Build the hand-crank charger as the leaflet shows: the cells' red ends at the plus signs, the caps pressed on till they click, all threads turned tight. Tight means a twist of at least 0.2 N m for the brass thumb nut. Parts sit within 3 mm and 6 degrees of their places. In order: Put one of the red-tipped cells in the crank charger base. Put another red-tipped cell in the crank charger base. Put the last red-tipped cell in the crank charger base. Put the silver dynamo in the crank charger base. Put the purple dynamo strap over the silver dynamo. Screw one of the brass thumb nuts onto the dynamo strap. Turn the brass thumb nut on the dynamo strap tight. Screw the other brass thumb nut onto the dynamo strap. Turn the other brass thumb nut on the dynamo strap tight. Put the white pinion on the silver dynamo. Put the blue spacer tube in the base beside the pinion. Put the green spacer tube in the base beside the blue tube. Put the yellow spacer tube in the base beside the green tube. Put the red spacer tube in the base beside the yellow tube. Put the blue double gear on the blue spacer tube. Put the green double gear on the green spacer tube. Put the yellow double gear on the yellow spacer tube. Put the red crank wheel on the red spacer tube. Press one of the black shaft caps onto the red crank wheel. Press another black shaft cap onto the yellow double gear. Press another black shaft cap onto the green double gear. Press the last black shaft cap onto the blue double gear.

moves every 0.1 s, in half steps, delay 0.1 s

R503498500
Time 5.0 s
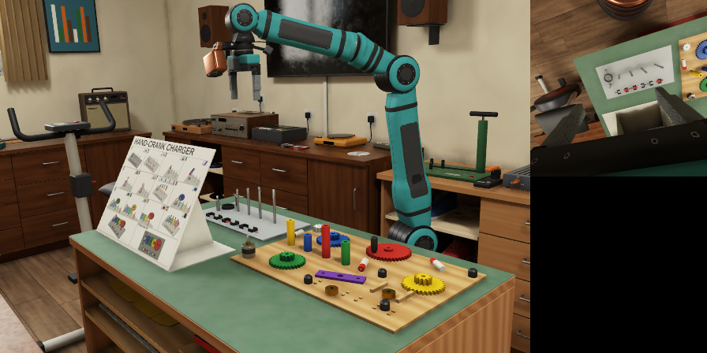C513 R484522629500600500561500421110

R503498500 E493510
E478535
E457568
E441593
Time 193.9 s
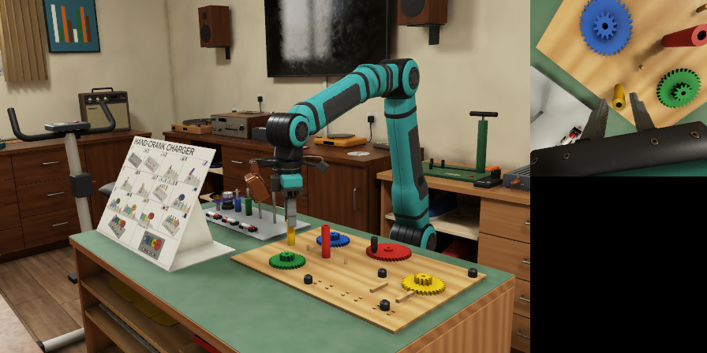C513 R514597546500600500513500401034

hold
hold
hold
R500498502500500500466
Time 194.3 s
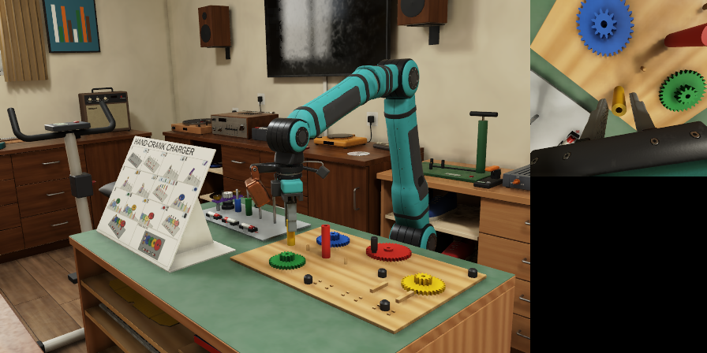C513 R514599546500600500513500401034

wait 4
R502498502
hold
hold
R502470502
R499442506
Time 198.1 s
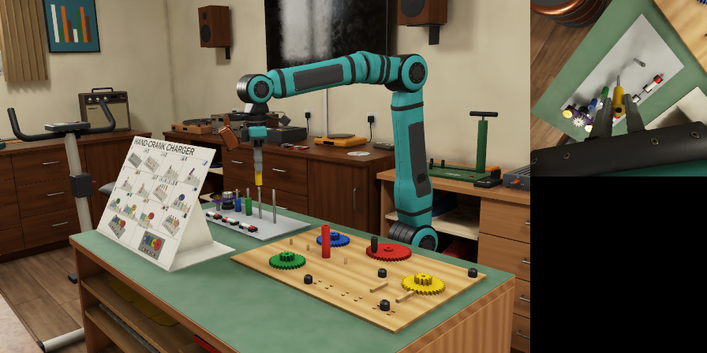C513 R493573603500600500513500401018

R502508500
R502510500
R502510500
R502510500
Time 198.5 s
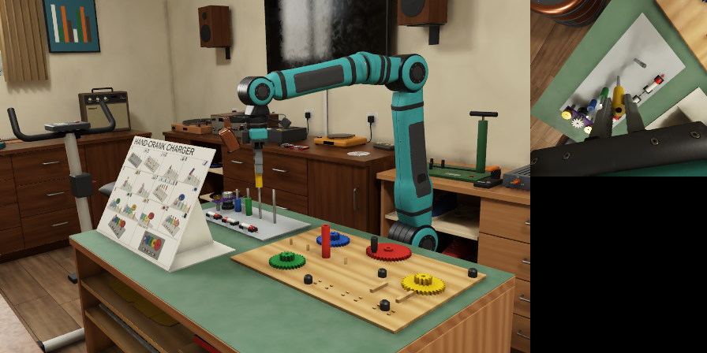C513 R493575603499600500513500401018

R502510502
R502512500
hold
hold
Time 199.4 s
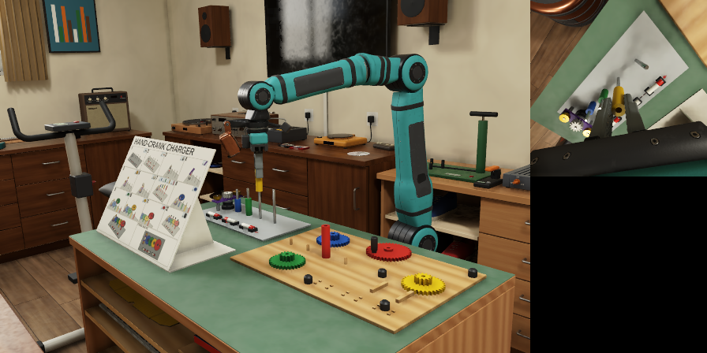C513 R493580603499600500513500401018

R502580502
R502582502
R502578502
R502562500
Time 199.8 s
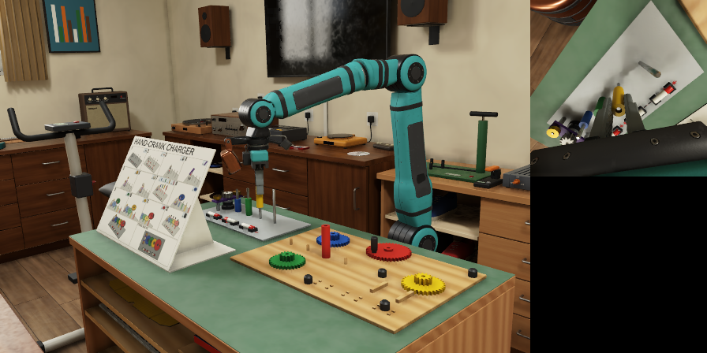C513 R493593603500600500513500401018

R502542500
R502522500
hold
hold
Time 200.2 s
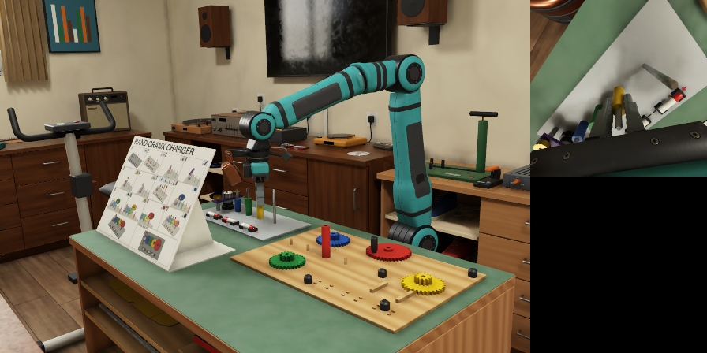C513 R493599603499600500513500401018

hold
R502500500502500500510
hold
hold
hold
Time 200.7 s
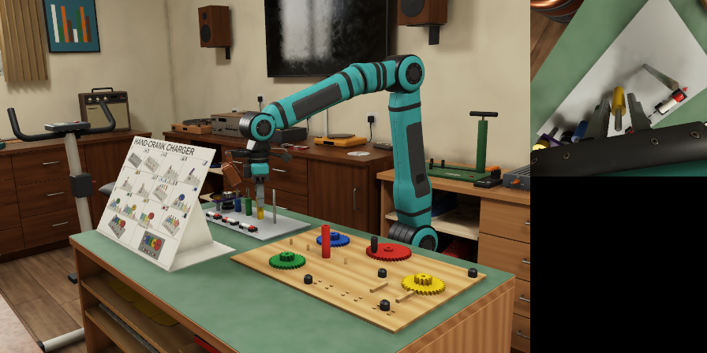C513 R493599603499600501513501401028

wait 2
R502470500
R502440500
R502404500
R504386497
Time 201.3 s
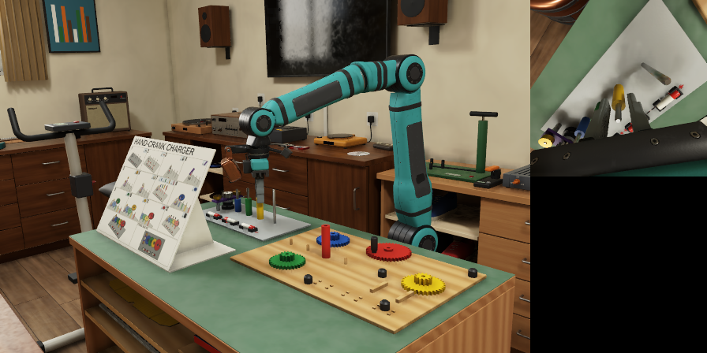C513 R493592603499600501513501401028

R513384478
R527396451500500500503
R548428410
R567460376
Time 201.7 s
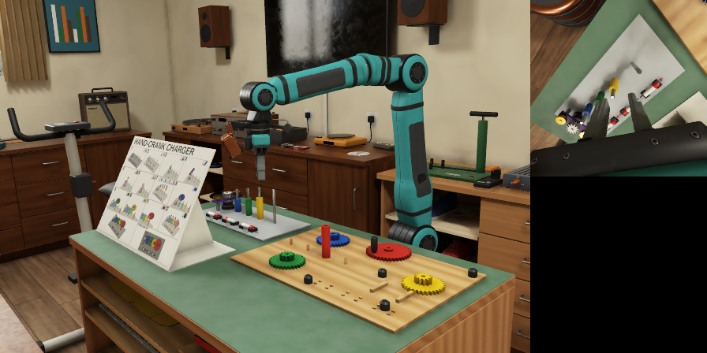C513 R497575596499600501513501401031

R578488351
R584504342
R584512340498500498500
R586516340498500498503
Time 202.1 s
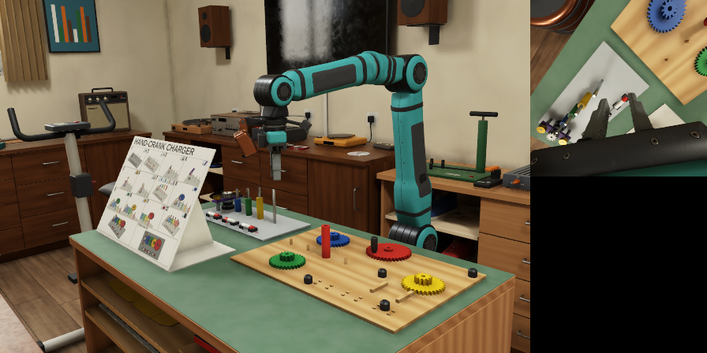C513 R509574571499600501513501401031

R584514340
R584516340
R584516342
R581518345
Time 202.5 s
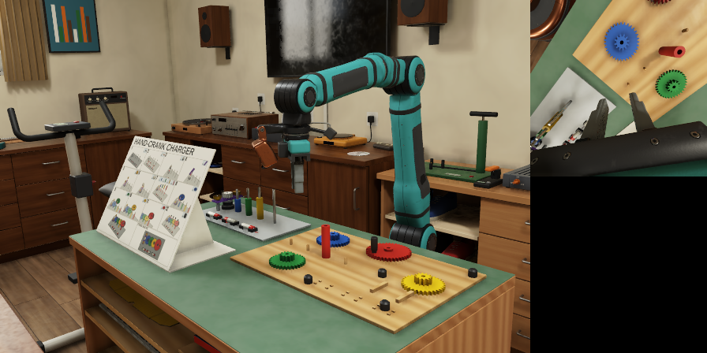C513 R523577545499600501513501401034

R573526364
R559534389498500500503
R540542427
R521542460
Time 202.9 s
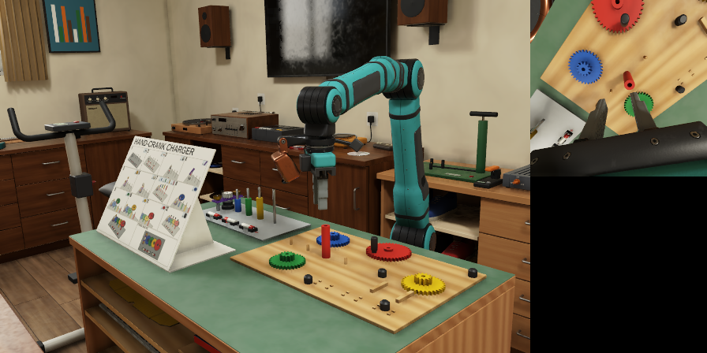C513 R533582525499600501513501401037

R508530487
R502514498498500498500
hold
hold
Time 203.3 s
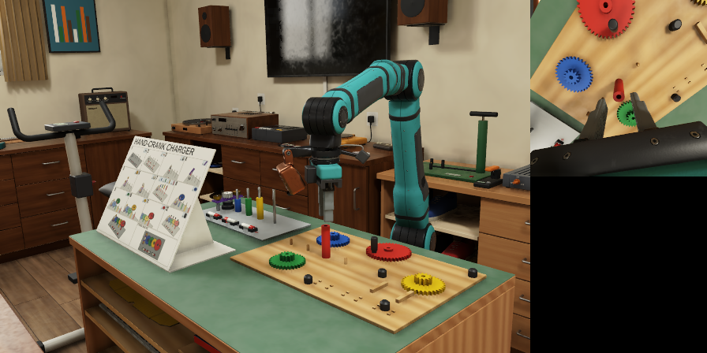C513 R534586523500600500513500401037

R500498502
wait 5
R499496506
hold
hold
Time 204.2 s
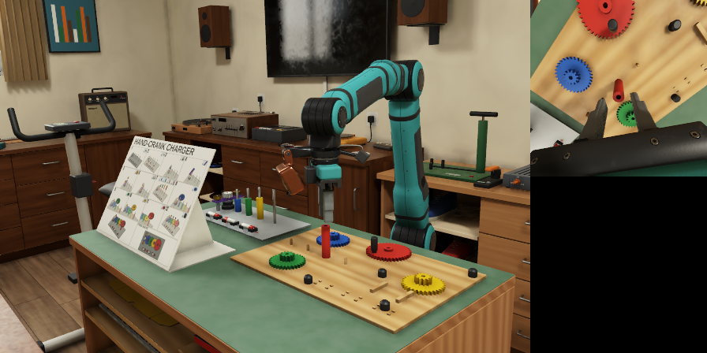C513 R534586523500600500513500401037

hold
R500498502
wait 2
R500520502
R500540502
R500556502
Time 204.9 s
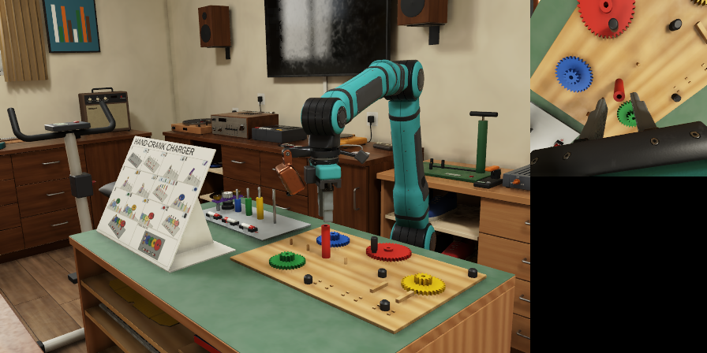C513 R534587523500600500513500401037

R502552502
R502534502498500502500
hold
hold
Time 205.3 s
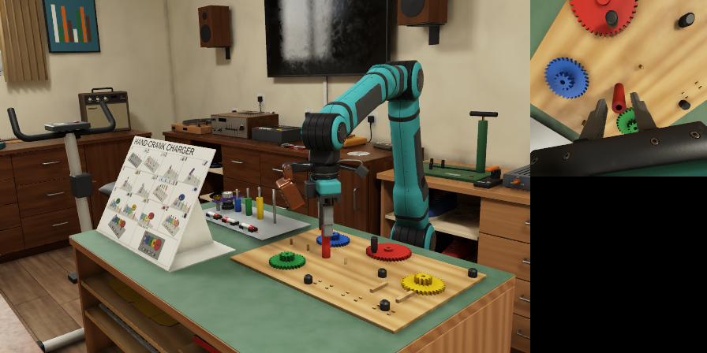C513 R534596523500600500513500401037

R500498502500500500500
hold
hold
R500496502500500500463
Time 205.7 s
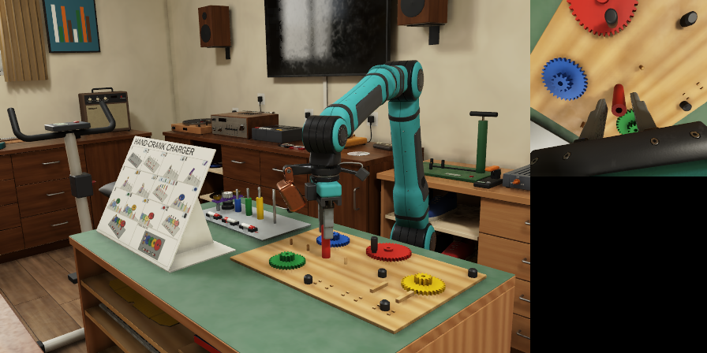C513 R534596523500600500513500401037

hold
hold
hold
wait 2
R499470504
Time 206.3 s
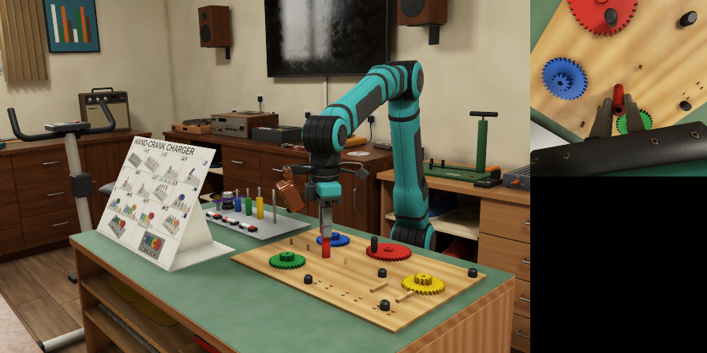C513 R534596523500600500513500401019

R499442508
R491412525
R481402548
R462410588
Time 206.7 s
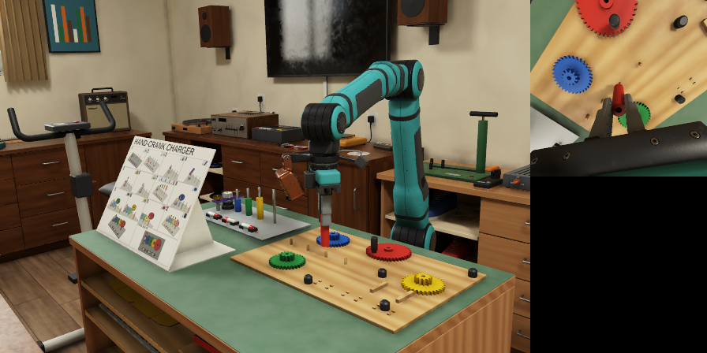C513 R533585526500600500513500401019

R447430622
R436448647
R432458658
R430462660
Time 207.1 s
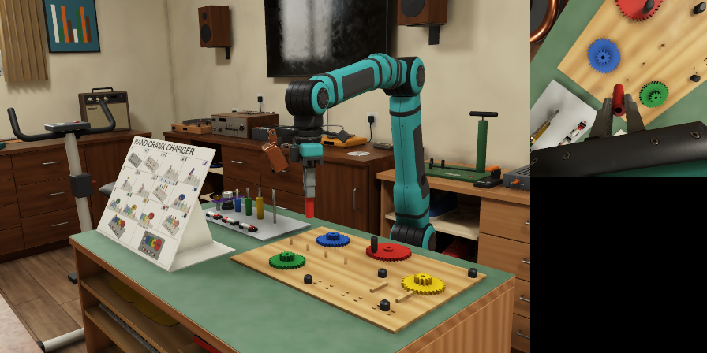C513 R523575547500600499513499401019

R430462660
R430464660
R433464656
R438468643
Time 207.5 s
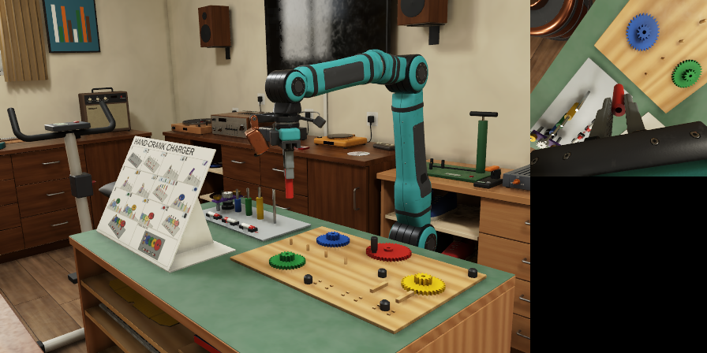C513 R512569572500600499513499401019

R447474622
R462492588
R476508555
R490512527
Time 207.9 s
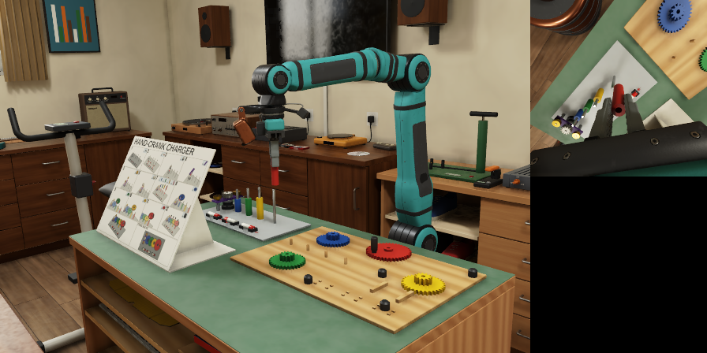C513 R504567589500600499513499401019

R496508512
hold
hold
hold
hold
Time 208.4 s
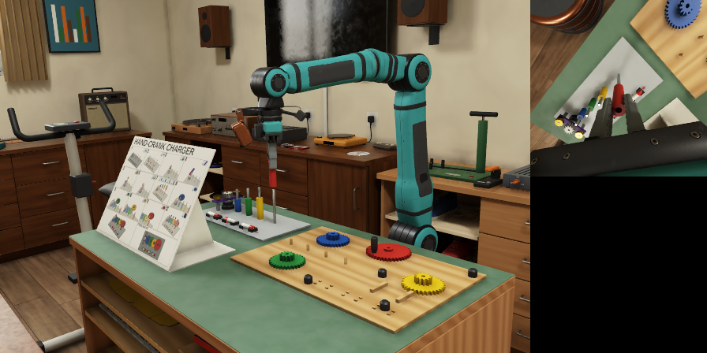C513 R504568591500600500513500401019

hold
R504498499
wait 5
R502500500
R502502502
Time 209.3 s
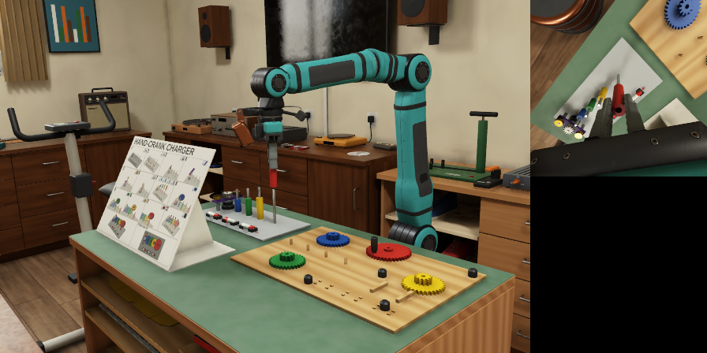C513 R504568590500600500513500401019

R502506502
R502508502
R502510500
R502512500
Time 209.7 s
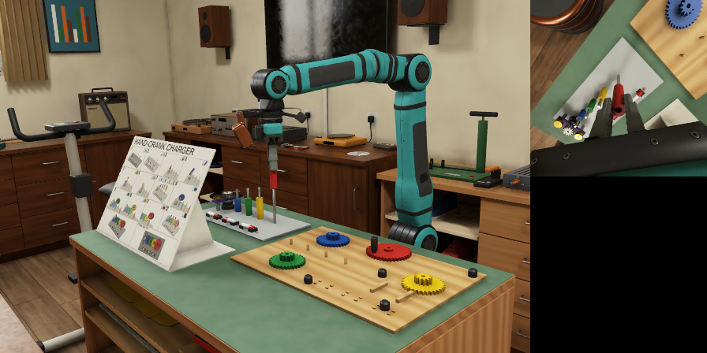C513 R504570590500600500513500401019

R502512500
R502510500500500502500
R502510500
R502508500
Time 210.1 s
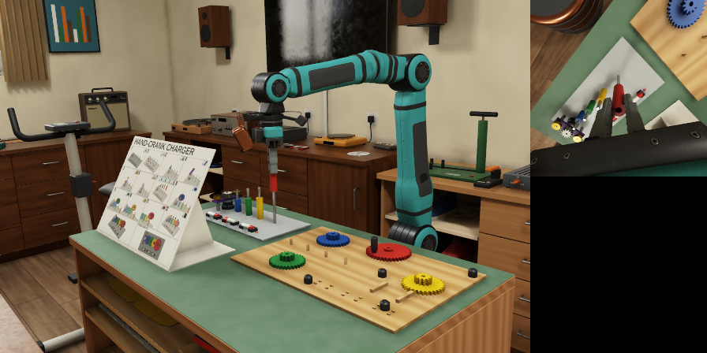C513 R504572590499600500513500401019

hold
hold
hold
R502498502
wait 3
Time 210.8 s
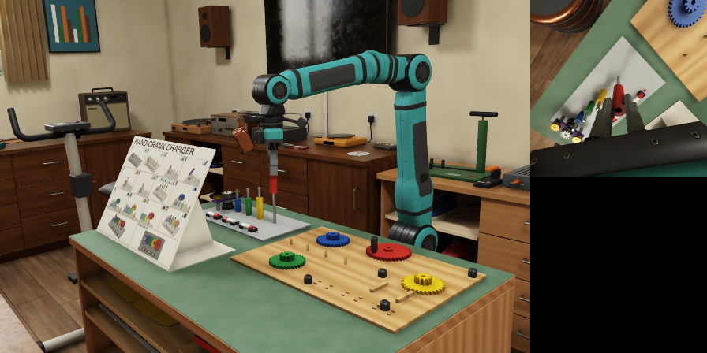C513 R504573590499600500513500401019

R502522500
R502546500
R502572500
R502582500
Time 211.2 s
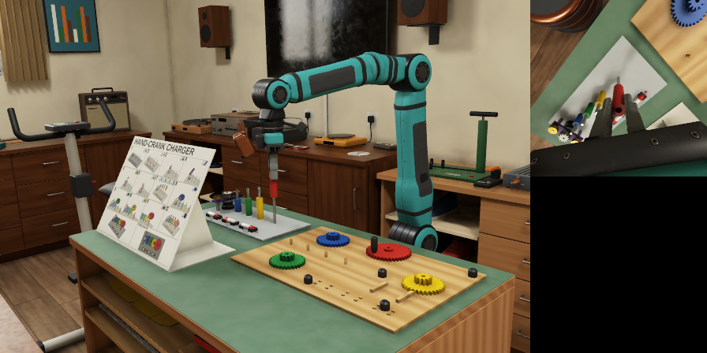C513 R504579590499600500513500401019

R502584500
R502580502
R502564502
R502546500
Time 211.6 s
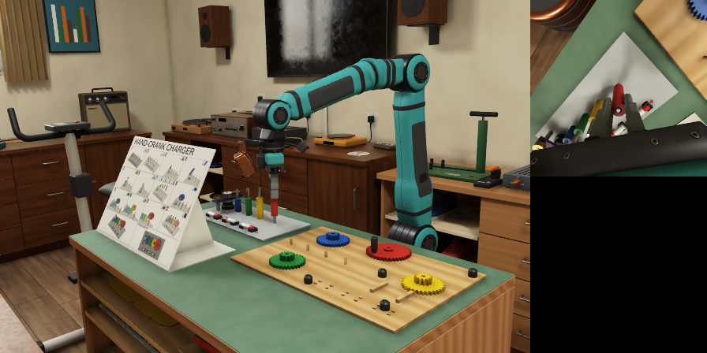C513 R504593590499600500513500401019

R502524500
hold
hold
hold
R502500500500500500510
